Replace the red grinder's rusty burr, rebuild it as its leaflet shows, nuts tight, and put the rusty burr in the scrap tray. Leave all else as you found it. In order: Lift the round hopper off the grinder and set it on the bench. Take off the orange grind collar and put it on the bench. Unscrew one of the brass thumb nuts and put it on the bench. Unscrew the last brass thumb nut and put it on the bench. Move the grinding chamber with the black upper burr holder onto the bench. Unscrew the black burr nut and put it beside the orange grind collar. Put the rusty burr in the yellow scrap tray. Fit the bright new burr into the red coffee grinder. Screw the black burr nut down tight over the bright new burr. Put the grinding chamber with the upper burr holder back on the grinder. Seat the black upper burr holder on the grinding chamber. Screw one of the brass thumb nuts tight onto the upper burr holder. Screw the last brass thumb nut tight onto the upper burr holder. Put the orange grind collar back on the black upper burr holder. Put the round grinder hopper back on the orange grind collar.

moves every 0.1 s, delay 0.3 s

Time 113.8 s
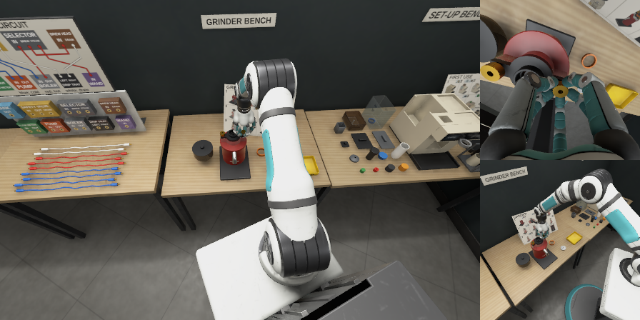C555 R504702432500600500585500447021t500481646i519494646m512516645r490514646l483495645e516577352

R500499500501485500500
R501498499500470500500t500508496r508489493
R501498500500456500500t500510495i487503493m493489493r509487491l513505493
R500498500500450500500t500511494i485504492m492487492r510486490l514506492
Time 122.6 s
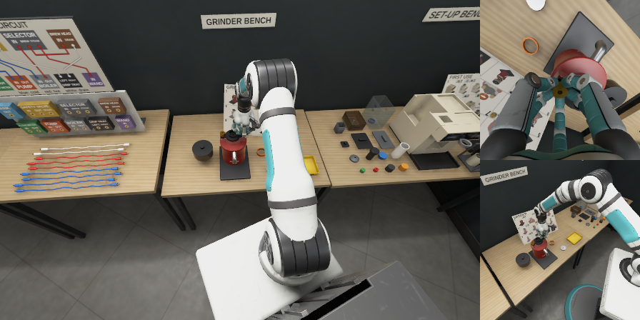C555 R504701432500600499402500519020t500482646i517494647m510514646r489515646l483495646e516577352

R500498499500448500500
R500498498500449500500
R500498498500449500500
R500498499500453500500
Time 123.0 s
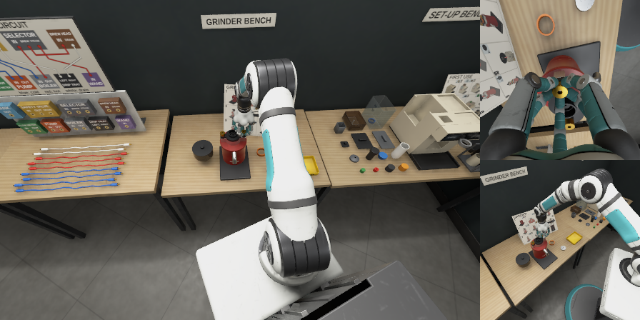C555 R504701432500600500417500445020t500482646i517494647m510514646r489514646l483495646e516577352

R500498499501472500500
R500498498501490500500
hold
hold
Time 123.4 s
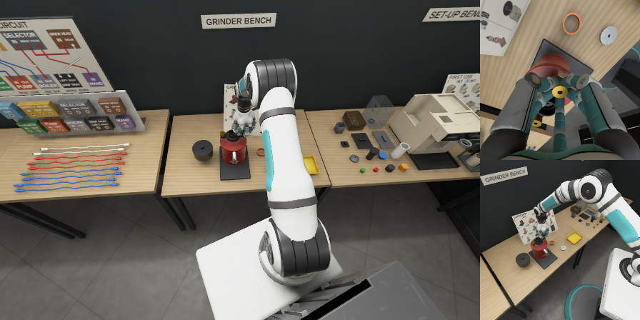C555 R504701432500600500472500404020t500482646i517494647m510514646r489515646l484495646e516577352

R500498499500499500500t500508496i489504494m496492496r507492495l510503495
R500497499t500502499i497501499m499498499r502498499l503501499
R500495499500504500500t500499500i501500500m500501500r500501500l499500500
R501493499500512500500
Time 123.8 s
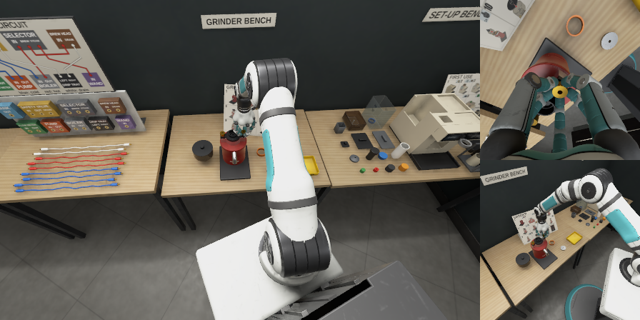C555 R504701432500600500476500403020t500482646i517494647m511514646r489515646l483495646e516576352

R501492499500528500500t500500499i500500499m500500499r500500499l499500499
R501493499500544500500t500499499i500500499m501500499r499500499
R500496499500550500500t500497500i503499500m502503500r498502500l497499500
R500499499500551500500t500495501i506499500m503504501r497504501l495498500
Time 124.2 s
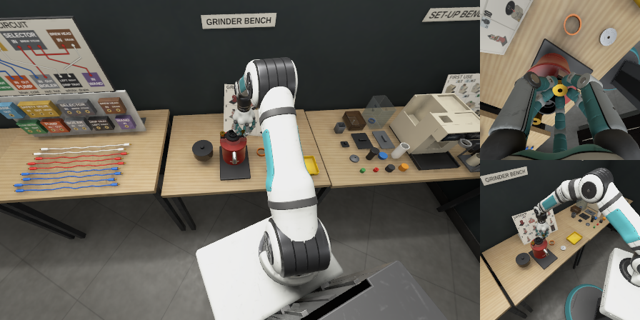C555 R504700432500600500464500407024t500480647i519493648m511516646r488516647l482494647e516576351

R501500499500552500500m503504501
R501499499500552500500r498503500
R501499499500551500500t500499500m501502500
R500499499500551500500
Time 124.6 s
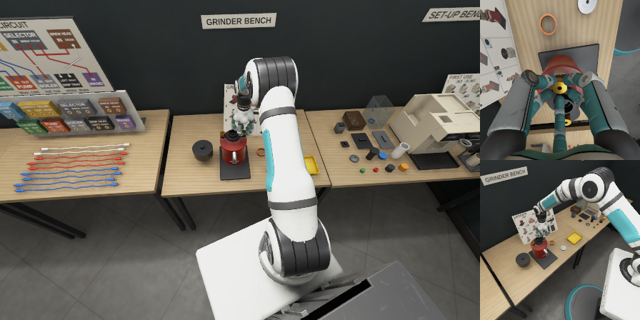C555 R504699432500600500410500457030t500476647i522492647m513518646r486518647l478493646e516575351

R500499499500551500500
R501499499500551500500
R501499499500551500500
R501499499500552500500t500502500i497501499m499499500r501499500l501500500
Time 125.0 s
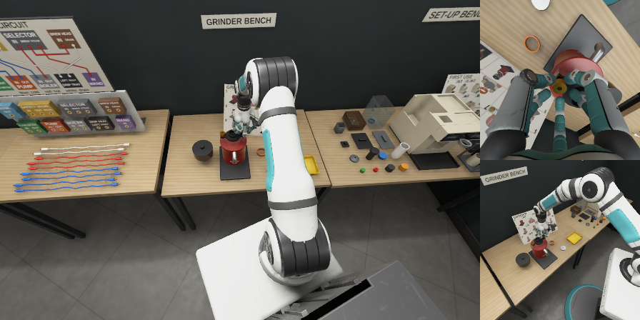C555 R504698432500600500405500532034t500475647i524492647m515520646r485520646l476492646e516575351

R500499499500552500500t500505498i492503497m496495498r504495498l506502498
R501499499500551500500t500501499i498501499m499499499r501499499l501500499
R501499499501551500500t500499501i501500501m500500501r500500501l500500501
R501499499501551500500t500498501r499502501l498499501
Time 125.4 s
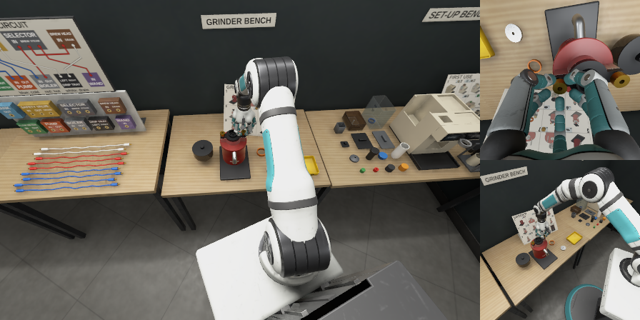C555 R504698432500600500455501589033t500476647i523492647m514520646r485520646l477492646e516575351

R500499499500551500500i502499501m501501501
R500499499500552501500
R500499499500552500500
R501499499500551500500
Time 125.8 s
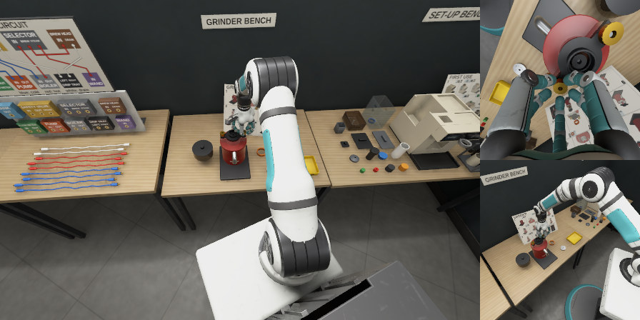C555 R504698432500600500530500595032t500476647i522493647m514519647r486519646l478493646e516575351

R501499499500551500500
R501499499500551500500
R501499500501551500500
R501502499501551500500
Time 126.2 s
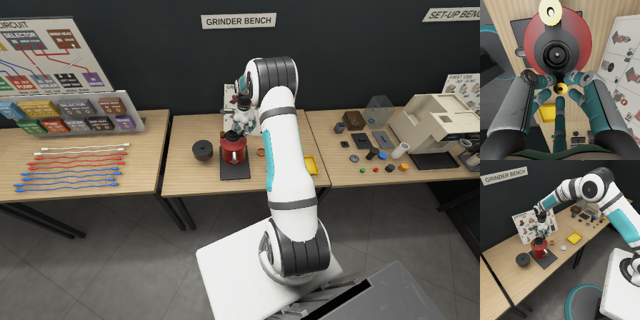C555 R504699432500600500588500547032t500476646i523493647m514519647r486520646l477492646e516575351

R500505499500551500500
R500505499500538500500
R500503499500520500500i499500500m500499500
R501501499t500504500i496501500m498497500r502497500l503501500
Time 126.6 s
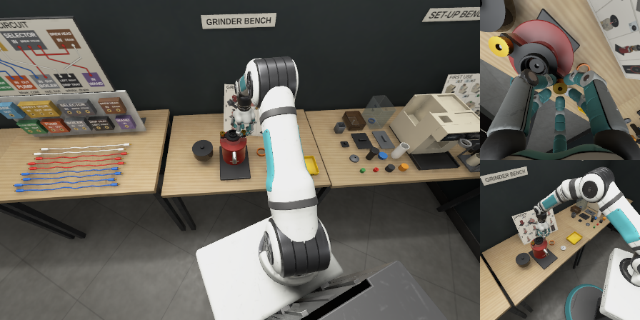C555 R504699432500600500596500472032t500476646i523493647m514519647r486520646l477492646e516575351

R501500499500499500500t500505500i495502500m497496500r502496500l504502500
R501499499500494500500t500505500i495502500m497496500r502496500l504502500
R500499499500490500500t500505500i494502500m497496500r503496500l504502500
R500499499500477500500t500499500i499500499m497496500r503496500l505501500
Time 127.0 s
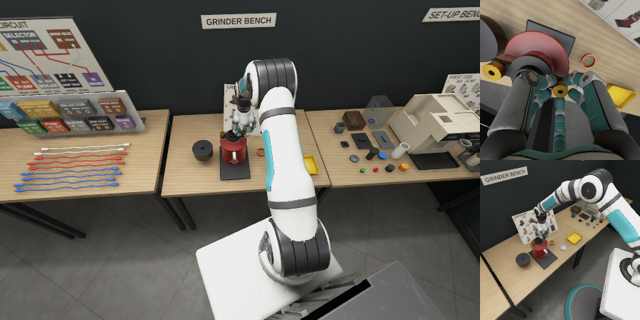C555 R504701432500600500585500447029t500478647i521493647m513518647r487518646l479493646e516576352

R500500499500461500500t500501499i496501498m499498499r501499499l502500499
R500500499500451500500t500506497i490502495m496493495r504495496l507502496
R500500499500449500500t500510495i484504492m493489492r508491493l511504493
R500499499500449501500t500511494i482504490m491486491r510488492l514505492
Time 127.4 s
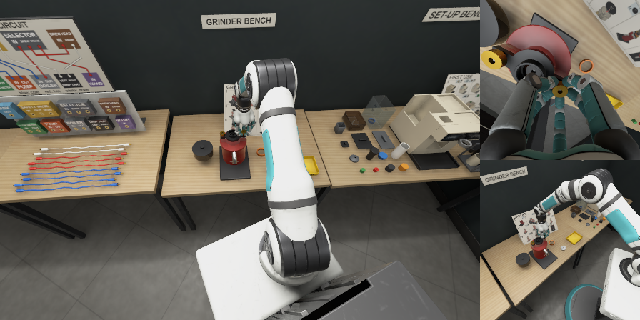C555 R504701432500600500596500472022t500480647i519494648m511515648r489515647l482494647e516576352

R501499499500448501500t500510495i483504491
R501499499500448500500
R500498499500449500500m492487492r510490492
R500499499500449500500i483503491
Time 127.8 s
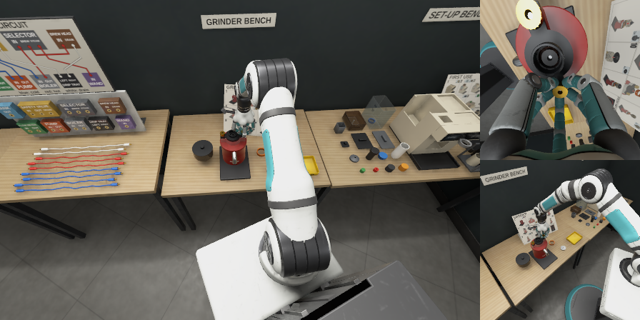C555 R504701432500600500589500546019t500483646i518495647m510515646r489514646l483495646e516576352

R500499499500448500500
R500498499500448500500
R500499499500449500500
R500499499500449500500
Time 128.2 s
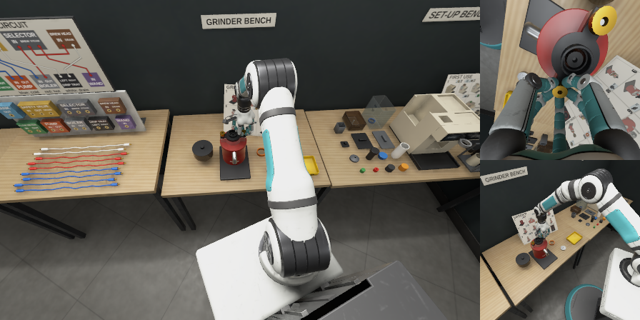C555 R504701432500600500531500595019t500483646i518495647m510514646r489514646l483495646e516576352

R500498498500448500500
R500499499500448500500
R500499499500448500500
R500498499500449500500
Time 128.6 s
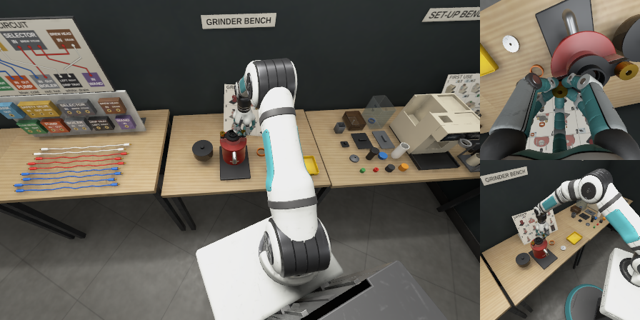C555 R504701432500600500455500590019t500483646i517495647m510514646r489514646l483495646e516576352

R500498499500449500500
R500499499500448500500
R500499498500448500500
R500498498500449500500
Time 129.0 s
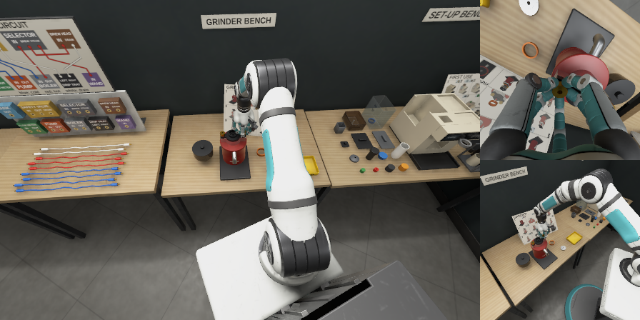C555 R504701432500600500405500533019t500482646i517495647m510514646r489514646l483495646e516576352

R500498499500449500500
R501499499500448501500
R501499499500448501500
R500498499500449500500i483503491m493487492r511491493
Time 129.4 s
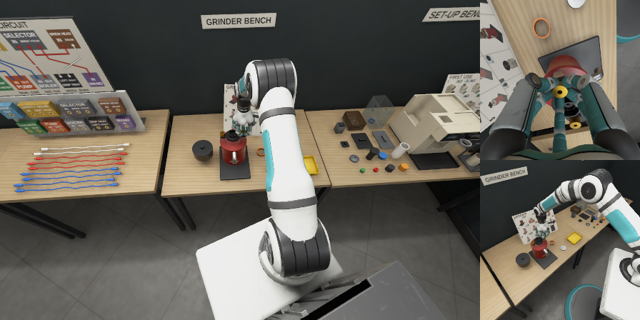C555 R504701432501600500410500457019t500482646i517495647m510514646r489514646l483495646e516576352

R500498499500458500500
R500499499500478500500
hold
Rt500507497i488502494m495491495r507494496l509503495
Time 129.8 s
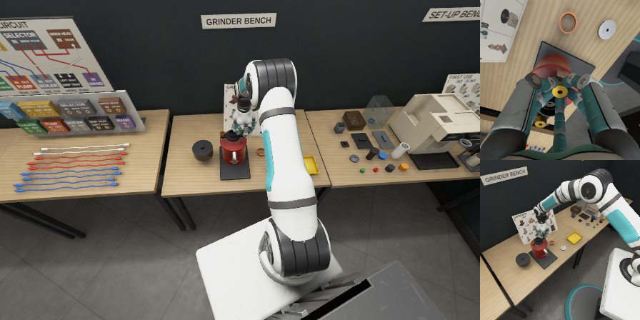C555 R504701432500600500464500407019t500482646i518494647m510514646r489514646l483495646e516576352

hold
Rt500504498i493501496m497495497r504497497l505501497
R501498498500498500500t500501500i499500500m499499500r501499500l501500500
R501497498500500500500t500499500i500500499m500500499r500500499l499500500
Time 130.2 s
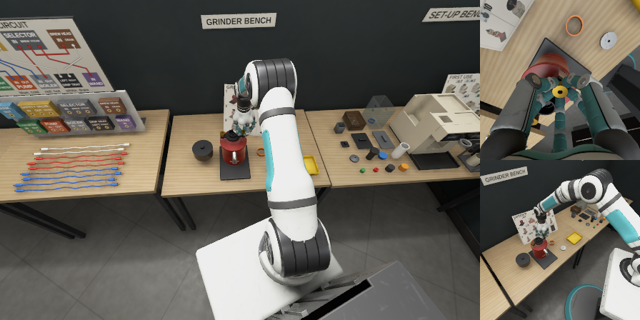C555 R504701432501600500475500403020t500482646i518494647m511514646r490514646l483495646e516576352

R501496499500506500500i500500499r500501500
R501494499500518500500t500500499i500500499m500500499r500501499l500500499
R501493499501535500500t500500499i501500500m501501500l500500499
R500494499501547500500t500496499i504499500m503504500r498503500l497498499
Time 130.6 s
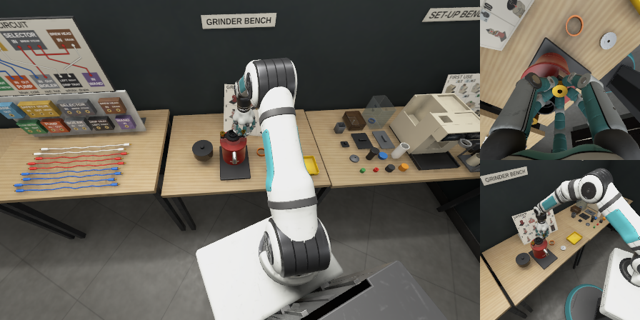C555 R504700432501600500474500403022t500480647i519494647m511515647r489515646l481494647e516576352

R500497499500551500500t500494500i505498500m504506500r496505501l495497500
R500499499500551501500t500495500m503504500r497504501l495498501
R501500499500551500500l497499501
R501499499500551500500m500501500
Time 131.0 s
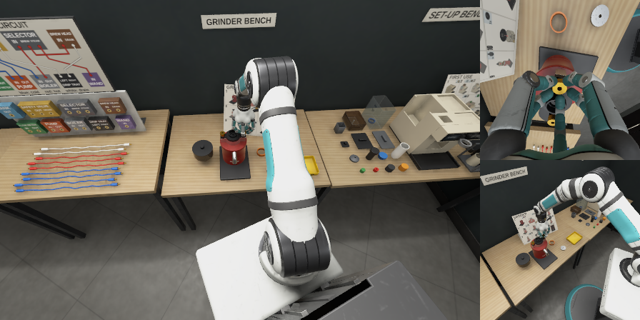C555 R504698432501600500427501431027t500478646i521493647m513517646r488517646l480494646e516575351

R500499499500552500500
R501499500500552500500
R501499500500551500500
R501499499500551500500
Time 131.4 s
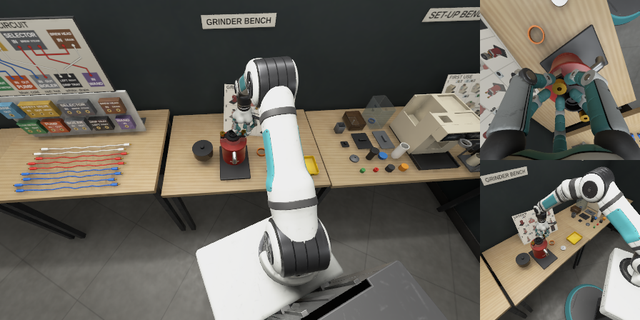C555 R504699432500600500400500501035t500474646i524492647m515520646r485520646l476492646e516575351

R500499499500551500500t500501500i499501500r500499500l501500500
R500499499500551500500i497501499m499498499r502498499l503501499
R501499499500551500500t500505498i492503497m496494497r505494497l507502497
R501499499500552500500t500500501i499500500m499500500r501500500l501500500
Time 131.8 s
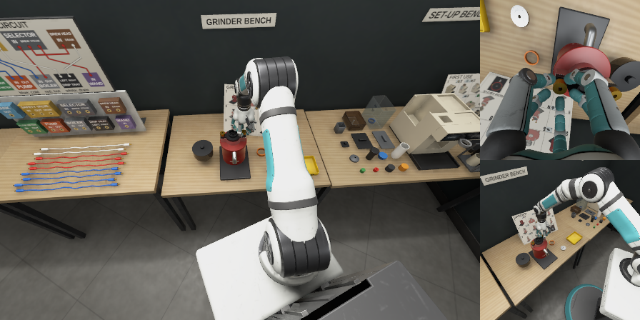C555 R504698432500600500430500571035t500474646i524492647m515521646r485520646l476492646e516575351

R501499499500552500500t500503499i495502498m497497499r502496498l504502498
R500499499501551500500t500499501i503499501m501502502r498503502l497499502
R500499499501551500500i503499501
R501499499500551500500
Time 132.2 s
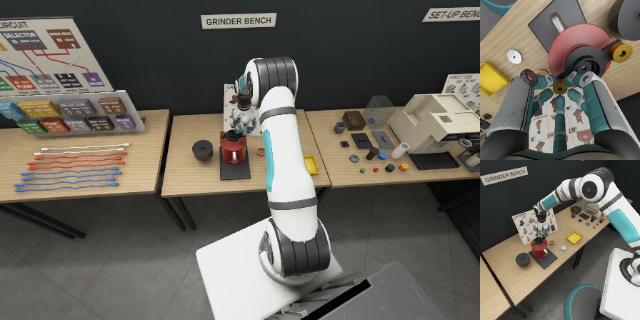C555 R504698432500600499500501600029t500476646i520494645m513518645r488517645l480493645e516575351

R501499499500551500500
R501499499500552500500
R500499499501552500500r499500500
R500499499501551500500
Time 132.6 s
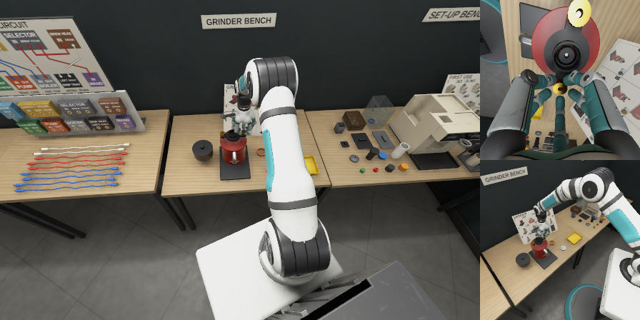C555 R504699432500600500570500572031t500476646i522493646m514519646r487519647l478493647e516575351

R500501499500551500500
R501505499500551500500
R501507499500547500500
R501506499501531500500
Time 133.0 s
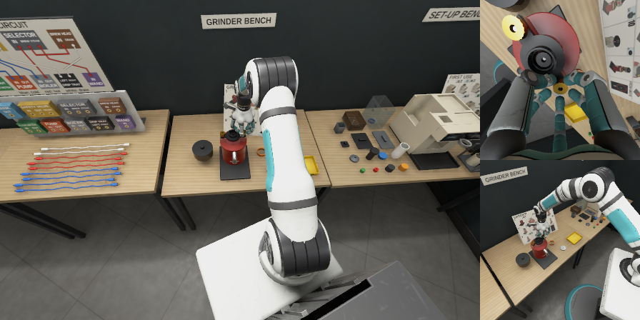C555 R504699432500600500600500502032t500476646i522493646m514519647r486519647l477492647e516575351

R501504499501514500500t500502500i499500500m499498500r502498500l502501500
R500502499500503500500t500505500i496501500m497496500r503496500l505502500
R500500499500497500500r503496500l505502500
R500499499500492500500t500505500i496501500m497496500r503495500l505502500
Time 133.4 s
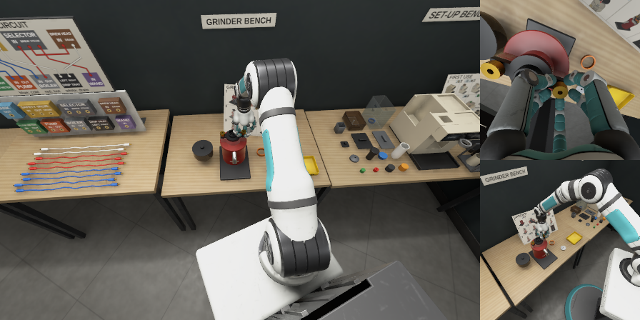C555 R504702432500600500585500448032t500476647i522493646m514519647r486519647l477492647e516576352

R501499499500486500500t500505500i496502500m500499500r503496500l505502500
R501499499500470500500t500500499i495502500r501499500l501500500
R501499499500454501500t500503498i496501498m497494497r504496497l506502497
R501500499500448501500t500507495i490502494m493489493r507491493l511504493
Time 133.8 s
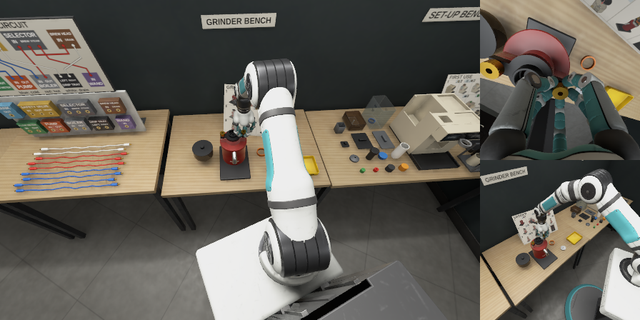C555 R504702432500600500589500454023t500481647i519494647m511517647r489515647l482494647e516577352

R501500499500447500500t500511494i485503490m490485490r511487490l516506490
R500499499500447500500m490486491l515507491
R500498499500447500500r510488492
R500498499500447500500
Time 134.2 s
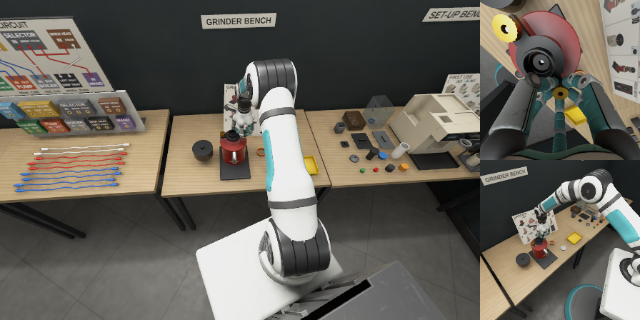C555 R504702432500600500598500519020t500482646i518495646m511515646r489514646l483494647e516577352

R500498499500446500500
R500498499500446500500
R500499499500447500500i486500493l515508491
R500499499500447500500i486496494r512489491
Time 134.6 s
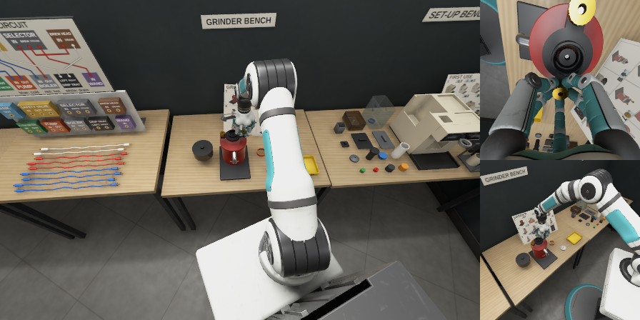C555 R504702432500600500555500584020t500483646i518496646m511515646r489514646l484494647e516577352

R500499499500446499500t500510495i487493494m493486492r513490491l515510490
R500499499500446499500
R500499498500446500500i485498493m491488492
R500499498500446500500
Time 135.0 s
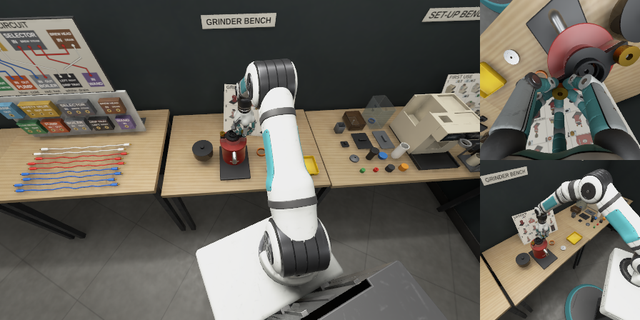C555 R504702432499600500478500598019t500483646i517497646m510515646r489513647l483493647e516577352

R500499498500446500500
R500499497500446499500m495486493
R500499497501446499500m499486494r510489492
R500499498501447499500
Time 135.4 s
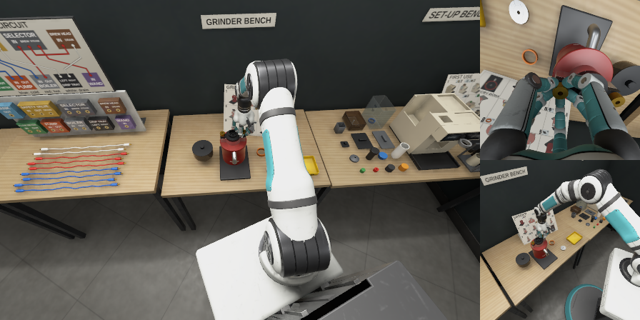C555 R504702432499600500414500552019t500482646i518495646m506516646r490514646l483494647e516577352

R501499497500447500500
R501499497500446500500m497486493r508488492
R501500498500446500500
R501500498500447499500
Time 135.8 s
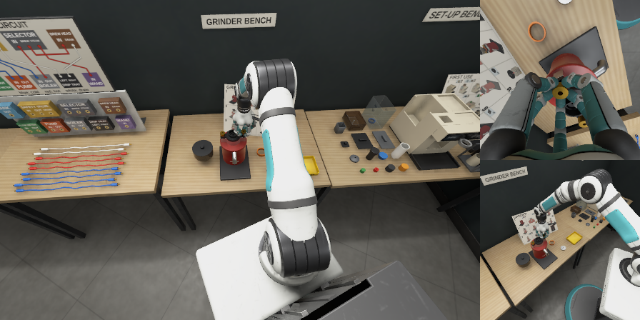C555 R504702432500600500403500475019t500482646i518494646m508515646r492514646l484495646e516577352

R501499498500447499500i484501491r505488493l513506492
R502496498500449500500
R502496499500467500500
R502498499500488500500
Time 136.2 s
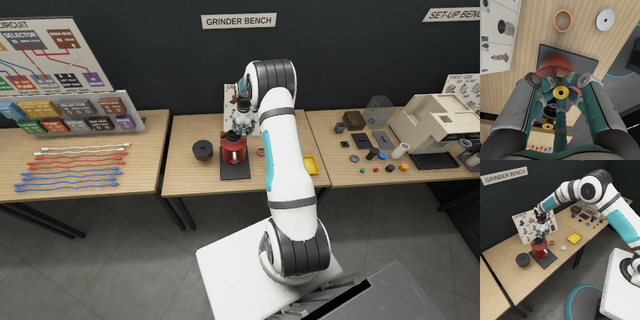C555 R503702432500600500451500413019t500482646i518493647m510515646r492514646l484496646e516577352

Ri483503491r504488493
hold
hold
R503486497500508500500m496486493r503488493l513505492
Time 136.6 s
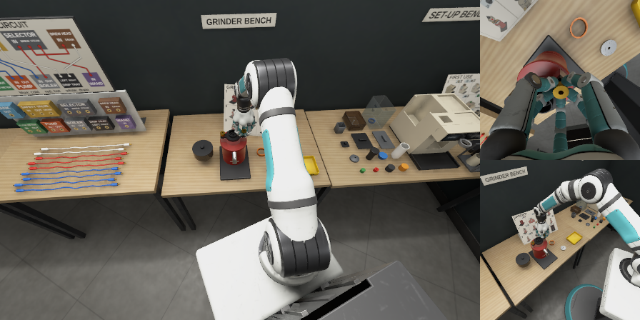C555 R504701432500600500489500401019t500482646i518493646m510515646r492513646l484495646e516576352

R506476491500519500500
R515480477501532500500
R523492464500542500500
R525502461500547500500i483504491m497486493r502488494
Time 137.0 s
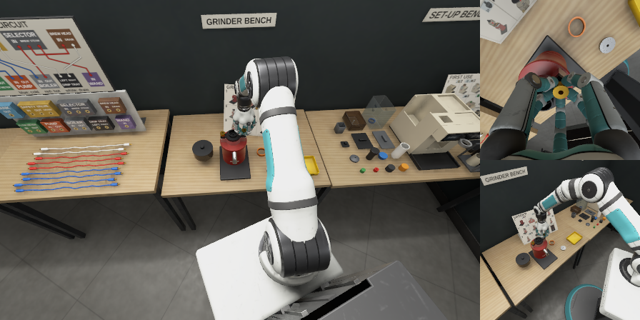C555 R504698431500600500481500402019t500481646i518493646m510514646r492513646l484495646e517575351

R524508463500549500500
R522514465499549500500
R520519468499549500500
R518525472500549500500
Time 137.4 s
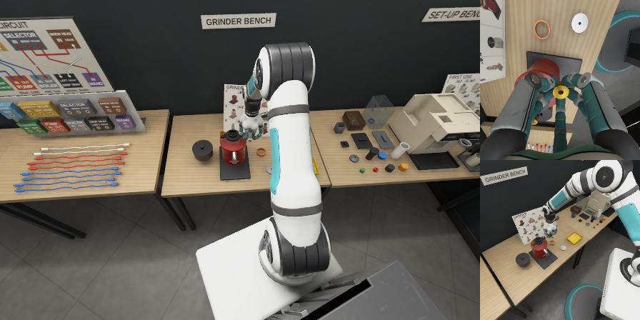C555 R513696417500600500427500432019t500481646i519493647m510514646r492513645l485495646e520564344

R516529475500550500500i483505490r501488495l513505493
R514535477499550500500
R512539481500549499500
R510545484500549499500
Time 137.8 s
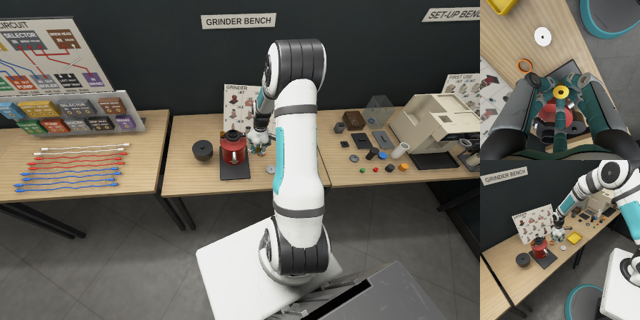C555 R521705404500600500400500500019t500481646i519493647m510514646r492513646l485495646e524561342

R508549487500549500500
R506553490500548500500
R504554493501546500500
R502549495501535500500t501512494m498486494l513505493
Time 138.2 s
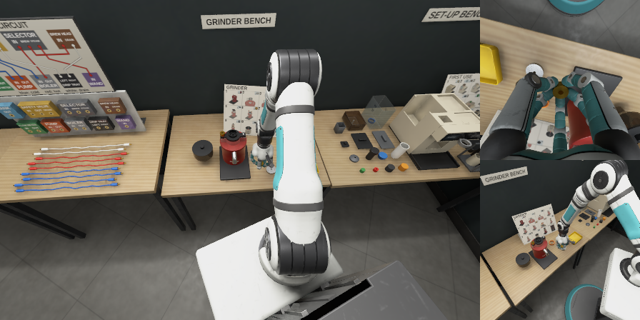C555 R526724396500600499426501568019t500481646i519493646m510514646r491513646l484494646e526569348

R501540498500522500500
R500527499500511500500
R500515499501504500500t501509495i487504492m497490495r502492496l510503494
R500506499t500503499i495501498m500496499r500497499l503501499
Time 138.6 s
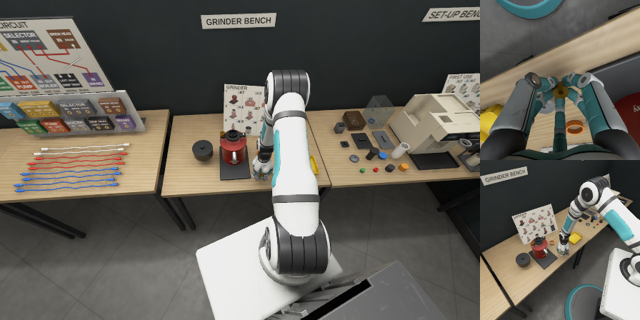C555 R527746394500600499477501597019t500481646i519493646m510514646r491513646l485494646e527586358

R500502500t500499500i500499500m501500500r499500500l499500500
Rr499501500
Rt500499500i501500500m501501500l499500500
Rr499501500l499500500
